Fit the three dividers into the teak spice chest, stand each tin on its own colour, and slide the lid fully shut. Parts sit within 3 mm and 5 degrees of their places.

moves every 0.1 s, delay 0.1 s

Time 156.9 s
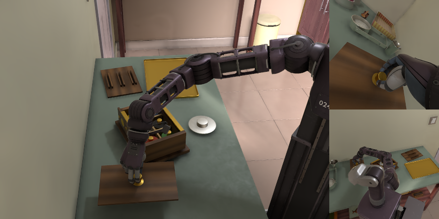C539 R479697417500600500473500404021t513523604i520556605m505557605r492531553l482533544e528646488

R496480549499514502500
R495491556500515501500
R495498558500516501500
R494499556500516502500
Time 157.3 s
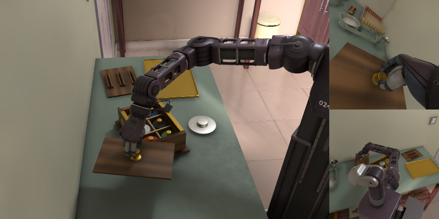C539 R477687434497600500455498411021t513523604i520556605m505557605r492531553l482533544e531638505

R494499556500517502500
R494498557500517502500
R495498557500517502500
R495499556500517502500
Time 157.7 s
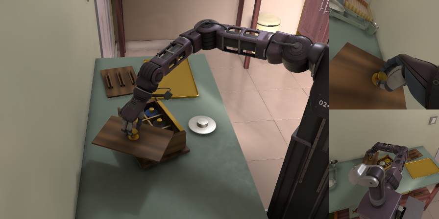C539 R473687457495600500436497423021t513523604i520556605m505557605r492531553l482533544e538629519

R494499556500518502500e517482521
R494499557500518502500
R494498557500518502500
R494499556500517502500
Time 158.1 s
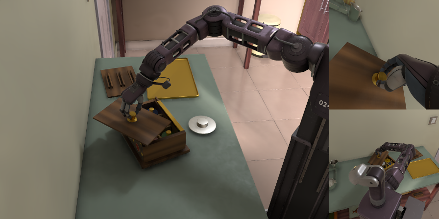C539 R470687480492600501419494441021t513523604i520556605m505557605r492531553l482533544e545621528

R494499555500517502500
R494498555500517502500
R495498556500516502500
R495499555500515502500
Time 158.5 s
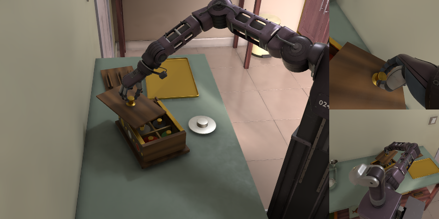C539 R467687506490599503407492464021t513523604i520556605m505557605r492531553l482533544e550615533

R494499552500513502500
R494499548500512502500
R496499540501510501500
R497500531501507501500
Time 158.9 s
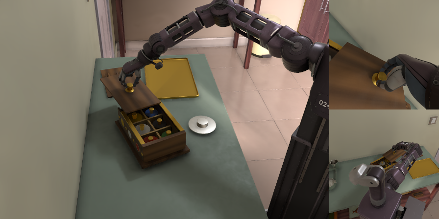C539 R464687527488599504402489482021t513523604i520556605m505557605r492531553l482533544e552617535

R498500521501505501500
R499499512
R501498505
R501498500500501500500
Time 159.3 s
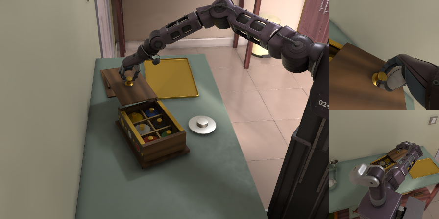C539 R463688535488599505401488487021t513523604i520556605m505557605r492531553l482533544e552619535

hold
hold
hold
hold
hold
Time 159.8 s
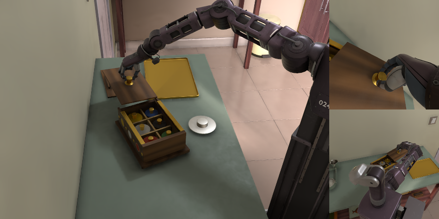C539 R463688535488599505401488488021t513523604i520556605m505557605r492531553l482533544e552619535

R502498497
R502498496
hold
hold
hold
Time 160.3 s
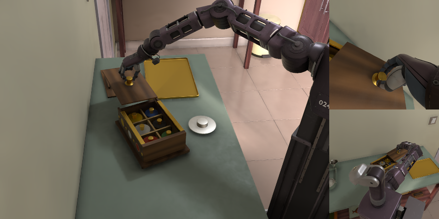C539 R463688535488599505401489488021t513523604i520556605m505557605r492531553l482533544e552619535

hold
hold
hold
R501501499501500501500
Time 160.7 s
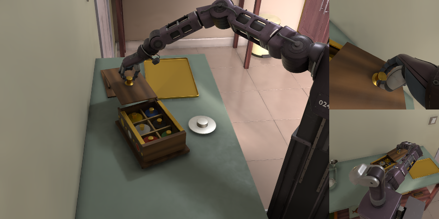C539 R463688535488599505401488488021t513523604i520556605m505557605r492531553l482533544e552619535

R501503500
R501504500501499502500
R501504500
R501508499501500501500
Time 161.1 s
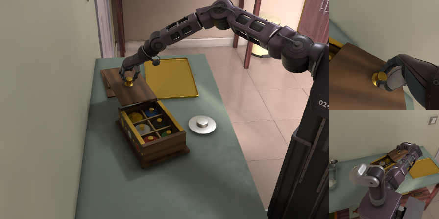C539 R463689536486599506402487487021t513523604i520556605m505557605r492531553l482533544e552619535

R501511498
R503509498
R505504499
R503503499502500496500
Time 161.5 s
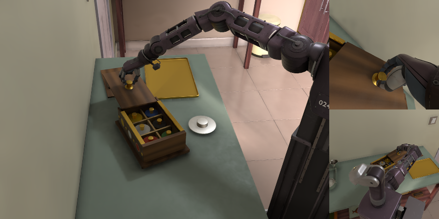C539 R463694536486599507402487487021t513523604i520556605m505557605r492531553l482533544e551621534

R499505497504500492500
R497505495503500493500
R498504496500500496500
R500500497
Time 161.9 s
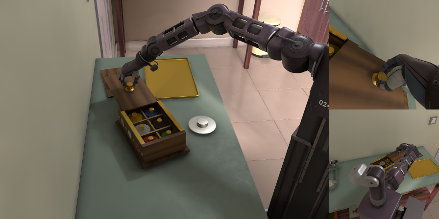C539 R462696535494599509401495487021t513523604i520556605m505557605r492531553l482533544e548623531

hold
hold
hold
hold
hold
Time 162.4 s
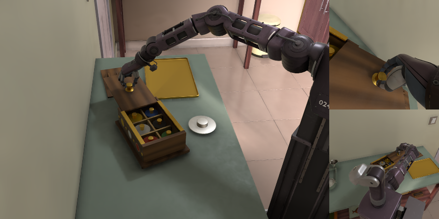C539 R462696535494599509401495487021t513523604i520556605m505557605r492531553l482533544e548624531

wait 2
R505499491
R508500484
R510502481499500499500
R510503481496500498500
